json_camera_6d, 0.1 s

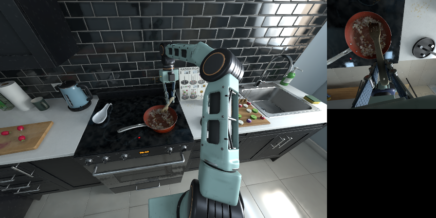R 41 -58 719, 8 88 48, 94 -22 26, 23. Base. Camera 671, 0 -74 -67
{"arm": {"position": [0.041, -0.058, 0.719], "rotation": [-0.336, -0.429, 0.838, 0.939, -0.224, 0.262], "gripper": 0.023}, "base": [0.000, 0.000, 0.000]}

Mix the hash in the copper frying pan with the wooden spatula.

{"arm": {"position": [0.060, -0.052, 0.703], "rotation": [-0.268, -0.394, 0.879, 0.961, -0.180, 0.212], "gripper": 0.000}, "base": [0.000, 0.000, 0.000]}
